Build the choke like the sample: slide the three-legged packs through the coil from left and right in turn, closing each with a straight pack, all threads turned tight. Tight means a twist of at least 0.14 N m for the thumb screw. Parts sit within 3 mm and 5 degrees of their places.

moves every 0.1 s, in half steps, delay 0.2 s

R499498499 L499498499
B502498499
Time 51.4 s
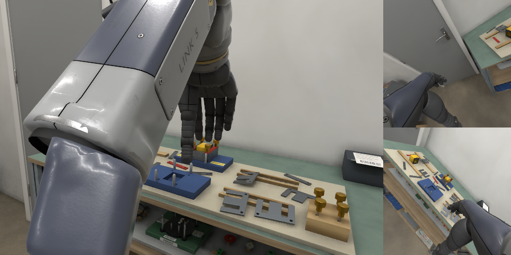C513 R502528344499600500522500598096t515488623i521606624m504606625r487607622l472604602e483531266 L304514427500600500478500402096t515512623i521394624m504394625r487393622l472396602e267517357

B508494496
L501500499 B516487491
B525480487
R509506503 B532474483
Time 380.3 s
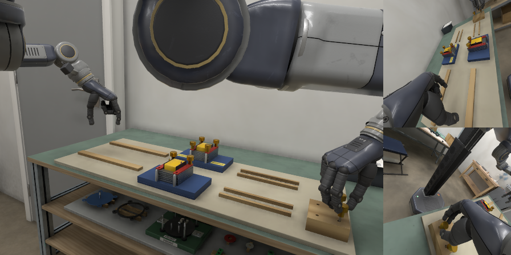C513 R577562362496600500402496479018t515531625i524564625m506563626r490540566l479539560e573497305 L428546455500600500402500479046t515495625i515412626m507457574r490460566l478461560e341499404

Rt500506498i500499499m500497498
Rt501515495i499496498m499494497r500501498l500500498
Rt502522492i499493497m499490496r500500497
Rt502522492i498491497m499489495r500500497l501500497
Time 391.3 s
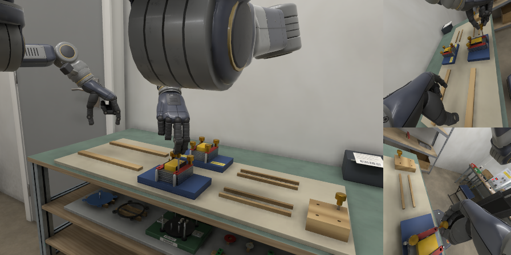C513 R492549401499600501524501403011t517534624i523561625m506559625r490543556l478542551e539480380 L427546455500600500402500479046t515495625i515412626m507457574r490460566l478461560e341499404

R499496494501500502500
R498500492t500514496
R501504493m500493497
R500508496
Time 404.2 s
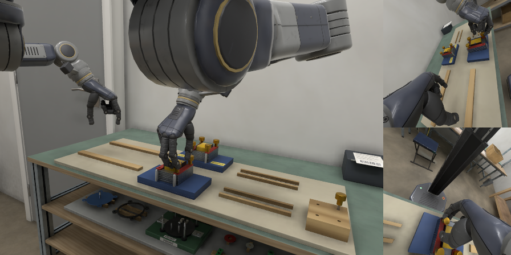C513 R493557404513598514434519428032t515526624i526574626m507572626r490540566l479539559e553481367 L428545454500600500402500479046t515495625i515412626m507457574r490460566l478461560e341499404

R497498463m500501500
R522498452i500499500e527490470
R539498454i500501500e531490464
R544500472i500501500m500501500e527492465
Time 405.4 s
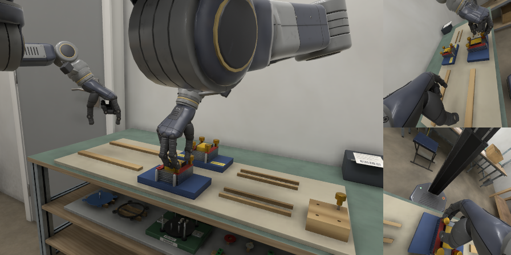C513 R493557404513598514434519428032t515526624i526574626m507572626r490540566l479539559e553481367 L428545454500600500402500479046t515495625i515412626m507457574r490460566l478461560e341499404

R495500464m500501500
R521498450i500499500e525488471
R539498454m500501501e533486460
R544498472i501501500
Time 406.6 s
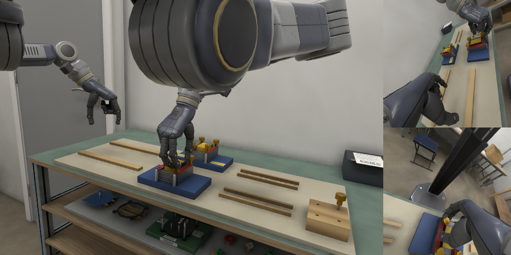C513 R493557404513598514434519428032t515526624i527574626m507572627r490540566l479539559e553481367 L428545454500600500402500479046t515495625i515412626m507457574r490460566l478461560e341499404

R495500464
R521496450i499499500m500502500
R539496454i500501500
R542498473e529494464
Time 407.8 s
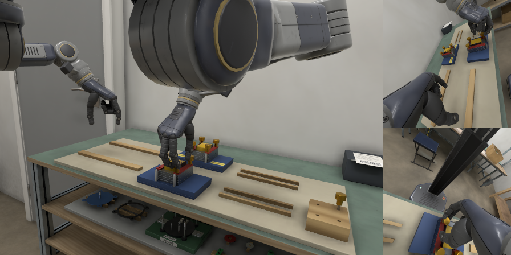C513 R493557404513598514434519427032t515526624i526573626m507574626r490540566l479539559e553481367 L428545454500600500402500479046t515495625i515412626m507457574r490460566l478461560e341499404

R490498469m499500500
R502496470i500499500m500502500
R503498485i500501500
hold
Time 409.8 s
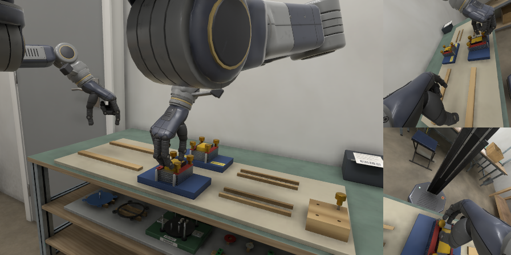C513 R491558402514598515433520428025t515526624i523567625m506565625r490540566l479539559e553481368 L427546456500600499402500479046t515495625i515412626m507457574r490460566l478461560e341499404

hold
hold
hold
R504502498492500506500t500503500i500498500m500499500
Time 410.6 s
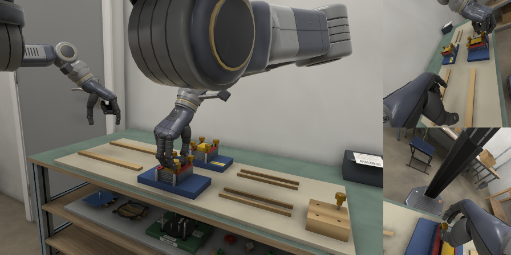C513 R492558401506600507432509427021t515529624i524565625m506565624r490540565l479539559e555484366 L427546455500600500402500479046t515495625i515412626m507457574r490460566l478461560e341499404

R500502500496454502500t500502500i500498500m500497500
R499500498500446500500t500506498i500496499m500498499e462496536
R501498497500448500500t500504500i500497500m500497500
R501498497500468500500t500499500i500496500m500496500
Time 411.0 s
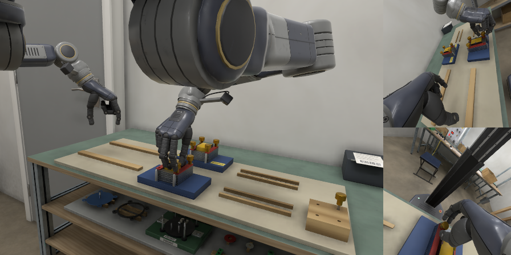C513 R492559401499600500451500413020t515529624i524565625m506564625r490540566l478539560e551489371 L427546455500600500402500479046t515495625i515412626m507457574r490460566l478461560e341499404

Rt500498501
Ri500495500m500496500
R503500496500502500500i500501500m500496500
R501500497500504500500m500496501
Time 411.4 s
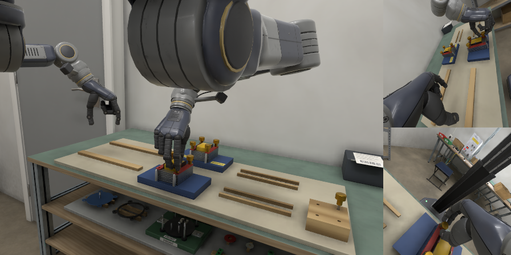C513 R491559401499600500469500405017t515529625i524561625m506560625r490540566l478539560e546488375 L427546455500600500402500479046t515495625i515412626m507457574r490460566l478461560e341499404

R502500499502506499500t500509498i499496499m500498499
R502500499502514499500t502522493i498488497m500492496r500500497l501500498
R502500499500524500500t502525491i498487496m499490494e512496489
R501498497500530500500m499489494r500500497l501501497
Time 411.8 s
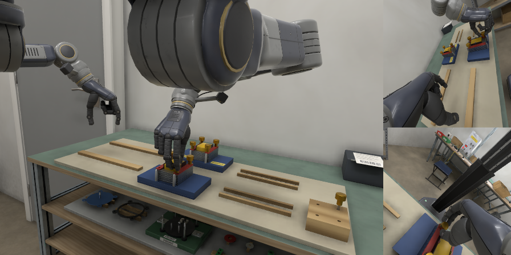C513 R491559401500600500465500406013t515531624i524560625m506558626r490540566l478539560e547488375 L427546455500600500402500479046t515495625i515412626m507457574r490460566l478461560e341499404

R501498497500532500500t504523492i498487495m499488494r500500497
R501498497500530500500m500489495r500500497l501500498
R500498496500530500500r500500497l500500498
R500498496500532500500t507526490i496486495m500487494r500500497l500500498e517496482
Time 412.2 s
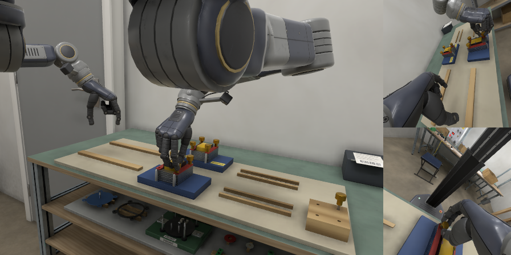C513 R492559401500600500445500417010t513533624i525558625m505558625r490540562l479540556e551488371 L427546455500600500402500479046t515495625i515412626m507457574r490460566l478461560e341499404

R501498497501530502500t508529488i496485494m499486493l500500498
R501498497501530502500t510532486i496484494m499484492r500501497l500501498
R500498496500532500500i496484493l500501498
R500498496500530500500t512532486l500501498
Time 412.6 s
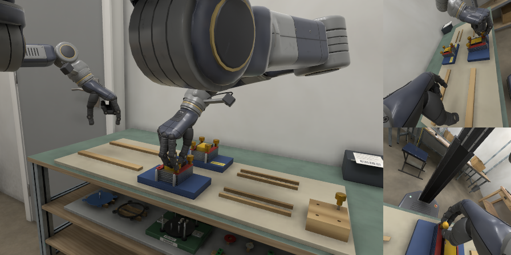C513 R492559401500600500427500432009t511533624i525557625m506558625r490540559l479540553e555488367 L427546455500600500402500479046t515495625i515412626m507457574r490460566l478461560e341499404

R501500497502530499500t512532485r500501499e516490478
R501500497502532499500
R501498497500530500500t514532485r499502499l500501499
R501498497500530500500
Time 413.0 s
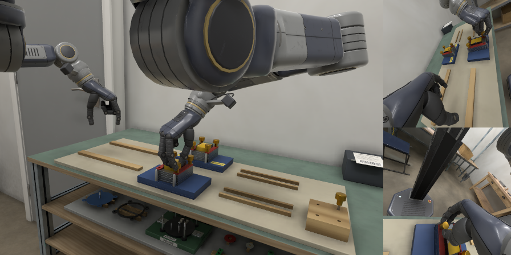C513 R492559401500600500413500451009t510533624i526556625m507558625r490541557l478541551e559487362 L427546455500600500402500479046t515495625i515412626m507457574r490460566l478461560e341499404

R500498496500532500500
R500498496500532500500t515532485i494484493m498483491e513488477
R500498496501528502500
R500500496500516500500
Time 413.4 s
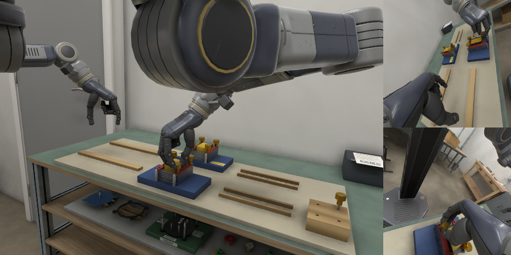C513 R492559401500600500404500473009t510533624i526556625m508558625r490543556l478542551e563487356 L427546455500600500402500479046t515495625i515412626m507457574r490460566l478461560e341499404

R502500495500506500500t516533484i496483492
hold
hold
R501498497t517534484m495483491
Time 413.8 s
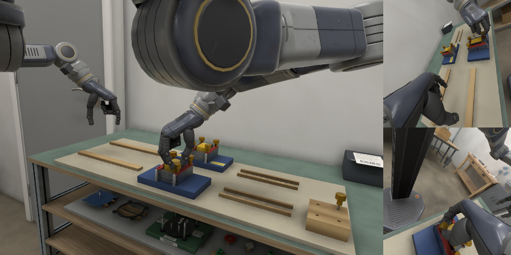C513 R491559402499600500401499484010t512532624i523558625m510557625r490543556l478542551e564485353 L427546455500600500402500479046t515495625i515412626m507457574r490460566l478461560e341499404

hold
hold
hold
hold
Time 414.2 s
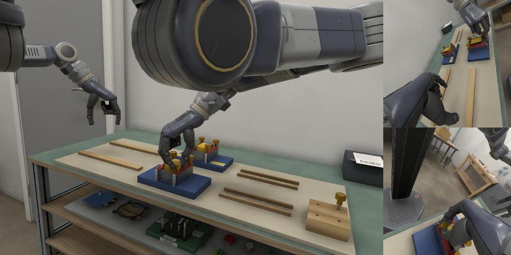C513 R491559402499600500401499483011t513532624i523558625m510557625r490543556l478542551e564485354 L427546455500600500402500479046t515495625i515412626m507457574r490460566l478461560e341499404

Rt517534484i497481492
hold
hold
R501500493t513525490i497486494m496487493
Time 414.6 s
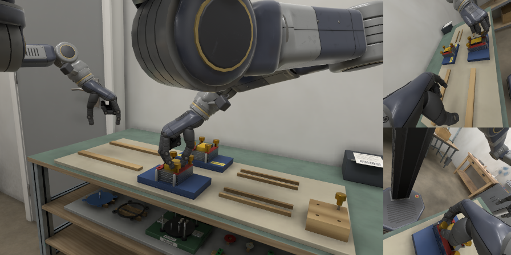C513 R491559402499600500401499483011t514532624i524558626m510557625r490543556l478542551e564485354 L427546455500600500402500479046t515495625i515412626m507457574r490460566l478461560e341499404

R503500489t503508498i499496498m498497498
Rt499499500i500501500m501502500
R503500492499492498500t500498500i500502500m501503500
R503500492499460498500t501497500i500503500m502504500
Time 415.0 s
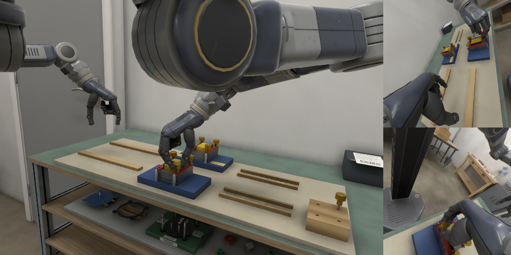C513 R491559402499600500401499484012t513531624i524559625m508557625r490543556l478542551e564485353 L427546455500600500402500479046t515495625i515412626m507457574r490460566l478461560e341499404

R502500495500424500500t501496500i499504500m501505500e466520556
R501500497500408500500t502495500i500505500m500507500r500499502l500499501e450510572
R500500500500406500500t501501500i500501500m498503500r500498506l501497503
R500500500500406500500t501504500i500499500m498499500r500499505l500498504e438500567
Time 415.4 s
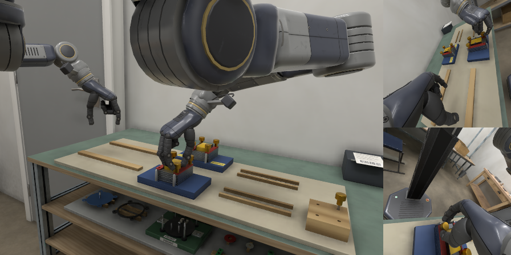C513 R492559401500600500415500447021t513527624i524563626m510563625r490543556l478542551e560488360 L427545455500600500402500479046t515495625i515412626m507457574r490460566l478461560e341499404

R501498497500414500500t501506500i500495500m497495500r500499508l501498508
R501498497502448499500t501506500i500494500m498495500
Rt500505500i500494500m499495500
Rt500499500i500499499m500495500
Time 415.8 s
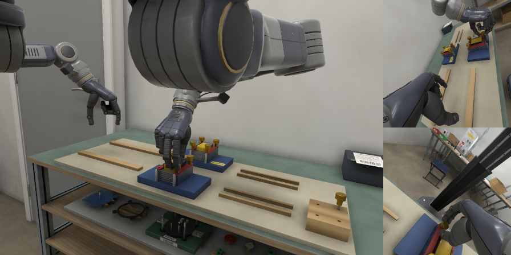C513 R491559401499600500466500406017t515530625i524562626m507562625r490541564l478539557e548488374 L427546455500600500402500479046t515495625i515412626m507457574r490460566l478461560e341499404

Rm500498500
R501500497499502498500t501514496i498492498m499496498r500500499l500501499
R501500497500504500500t503525491i498487496m499491495r500500497l501500497
R501500497500514500500t503526491i498486496m499490495l501500497
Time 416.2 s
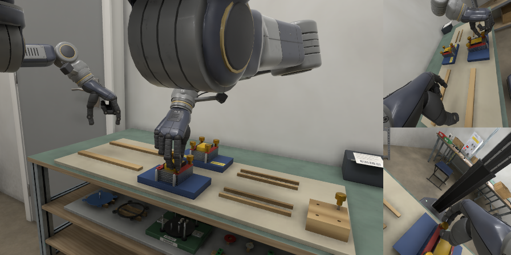C513 R492559401500600500468500405015t515530625i524561625m507559626r490541566l479539560e547488375 L427546455500600500402500479046t515495625i515412626m507457574r490460566l478461560e341499404

R501500497500526500500t503525491r500500497l501501497e514500488
R501498497500530500500i497487495r500500497l501501497
R500500496500530500500
R500500496501532502500t505524491r500500497l500500498
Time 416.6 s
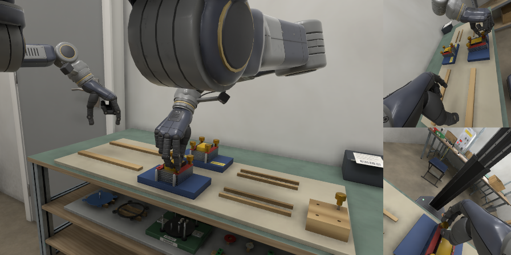C513 R492559401500600500455500411010t513533624i525559626m506558625r490541563l479540556e548488373 L427546455500600500402500479046t515495625i515412626m507457574r490460566l478461560e341499404

R501498497501532502500t507526490i497487495m500490495l500500498e519500481
R499498498500530500500t508529487i497486494m500488494r500501497l500500498
R498500496502530499500t510532486i496485494m500486493r500501497l500501498
R498500496501530502500t511533485i495484493m499485492e518498479
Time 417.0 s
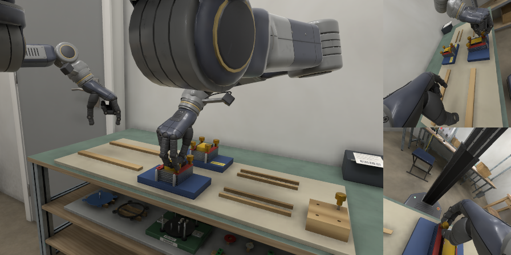C513 R492559401500600500435500424010t511533624i525557625m506559625r490541559l479540553e553489369 L427546455500600500402500479046t515495625i515412626m507457574r490460566l478461560e341499404

R498498496501530502500r500501498
R499498498500532500500l500501499
R497498499500532500500t515533485r500501499
R497498499502532499500e518494475
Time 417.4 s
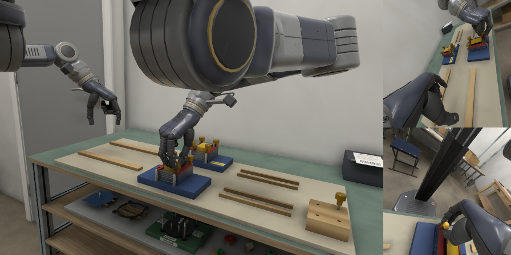C513 R492559401500600500420500441009t508534624i523557625m505559625r490542557l478541551e557488364 L428546455500600500402500479046t515495625i515412626m507457574r490460566l478461560e341499404

R497498499503532501500t517533484r500501500
R497498499501532502500
R497498499500532500500e515490476
R497498499500532500500t518533484
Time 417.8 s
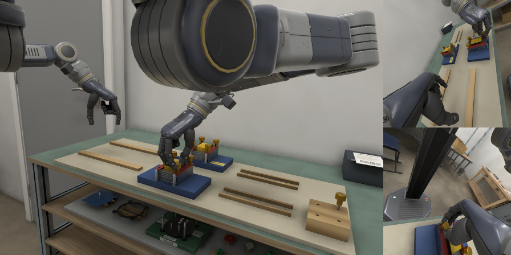C513 R492559401500600500408500461009t508534623i523557625m504558624r490543556l478542551e561488359 L427546455500600500402500479046t515495625i515412626m507457574r490460566l478461560e341499404

R497498499502528499500
R497498499503518501500
Rt520533484i497484493
hold
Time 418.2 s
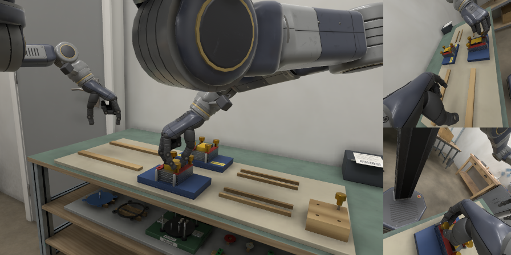C513 R492559401500600500402500482008t507534623i523557625m504558624r490543556l478542551e564486354 L427546455500600500402500479046t515495625i515412626m507457574r490460566l478461560e341499404

hold
Rt512518495i499491497m501493497
Rt499500500i500499500m500500501
Rt500499500i499502500m500501500
R499500498500494500500t500498500i499503500m499503500
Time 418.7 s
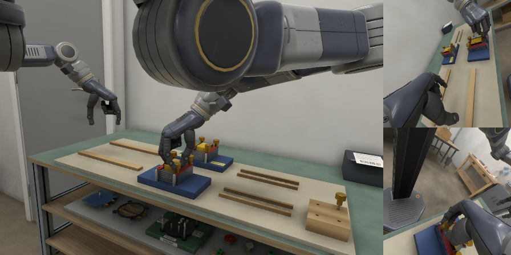C513 R492559401500600500401500483009t508534623i524557625m504558624r490543556l478542551e564486353 L427546455500600500402500479046t515495625i515412626m507457574r490460566l478461560e341499404

R502500499500460500500t501498499i499504499m499504499e481504533
R502500499502424499500t503494500i500507500m500507500r500499502l500499501
R500498500502410499500t506495500m501504500r500498504l501497503e450512572
R499498498499408498500t507500501i501502500m503502501r500498509l501498509
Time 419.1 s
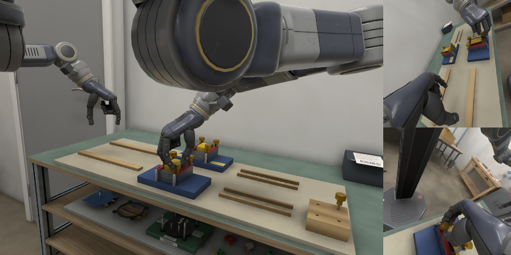C513 R492559401500600500405500470015t507531624i523560625m504561624r490543556l478542551e563487356 L427546455500600500402500479046t515495625i515412626m507457574r490460566l478461560e341499404

R500500496499406498500t506508499i500496499m502498500l501499507e440502566
R501500497500412500500t503503500i500497500m501498500l500500505
R501498497500448500500t501501500i500497500m500496500
Rt500498501i500497501m500496501
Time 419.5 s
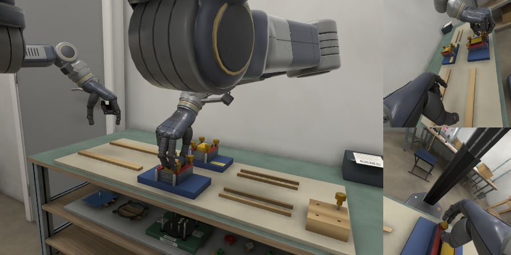C513 R491559401500600500447500415020t514529624i523564625m506565625r490540564l479539558e551489371 L427546455500600500402500479046t515495625i515412626m507457574r490460566l478461560e341499404

R503500496i500496500m500496500
Ri500495500m500495500
Rt500499500i500500499m500495500
R502500499500504500500t500508499i500496499m500497499
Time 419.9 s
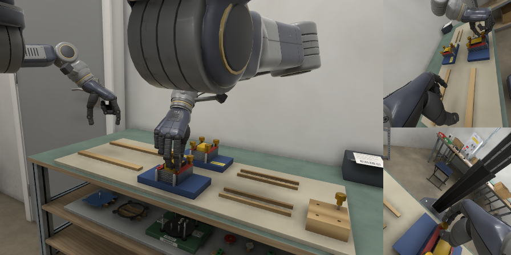C513 R491559401499600500468500405017t515529624i523561626m506560625r490541566l479539560e547489375 L427546455500600500402500479046t515495625i515412626m507457574r490460566l478461560e341499404

R502500499500516500500t502520494i498490497m499492496r500500498l500500498e508498494
R502500499500526500500t503531487i497485494m499487492r500500497l501500497
R501500497500530500500t504528488i497485494m499486492
R501498497502530499500t504521492i498488495m500490495r500500497l501501497e517498484
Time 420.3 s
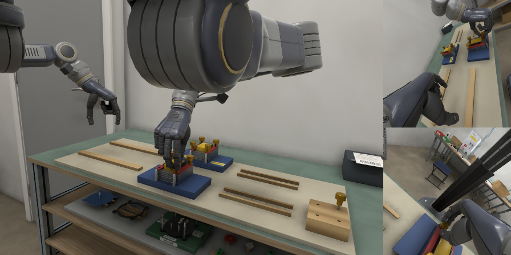C513 R492559401499600500463500407012t515531624i524559626m506558626r490541565l479539559e548489374 L427546455500600500402500479046t515495625i515412626m507457574r490460566l478461560e341499404

R499498498502530499500t506524491i498487495m500489494r500500497
R499498498500532500500t507527489i497486494m500487493l500500498
R501498497501532502500t508530487i497484494m499485492r500500497l500500498e522502477
R499498498501530502500m498484492l500500498
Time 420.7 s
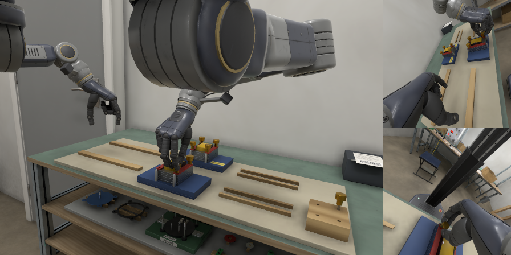C513 R492559401500600500443500418011t512533624i524558625m506558625r490541561l479540555e552489370 L427546455500600500402500479046t515495625i515412626m507457574r490460566l478461560e341499404

R499498498500530500500t510530487i497486494r500501497l500501498
R498498496500532500500i495486493m500485492l500501498e517496480
R498498496500532500500t511529487i495485493m502488494r499501498
R498498496502530499500
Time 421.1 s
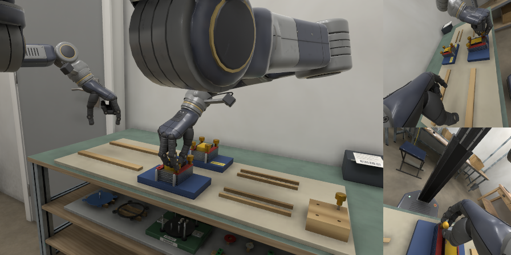C513 R492559401500600500425500434008t510534623i525557625m503556624r491541558l479540553e556489365 L427546455500600500402500479046t515495625i515412626m507457574r490460566l478461560e341499404

R502498495502530499500t513529487r499501499l500501499e518494475
R502498495501530502500
R503498496500532500500t514530486r500501499
R503498496500532500500e515492476
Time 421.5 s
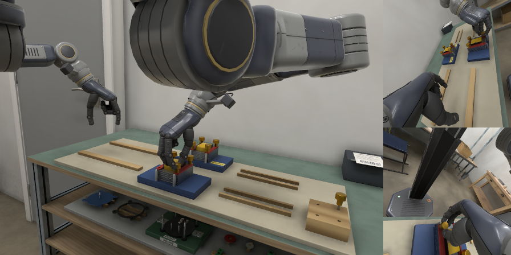C513 R491559401500600500412500453008t509534623i524558625m507556624r490542556l478541551e560488360 L427546455500600500402500479046t515495625i515412626m507457574r490460566l478461560e341499404

R502498495500530500500t517529487i496483493m498487493r500501500
R502498495500528500500
R502498495502518499500t520529486i496484492
R502498495502508499500
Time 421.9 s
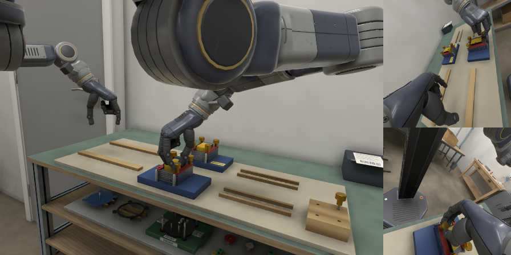C513 R491559401500600500403500475007t507535623i524557625m506557624r490543556l478542551e563487355 L427546455500600500402500479046t515495625i515412626m507457574r490460566l478461560e341499404

Rt521529486i496483492m501490495
hold
R501498497t522529486i495482492
hold
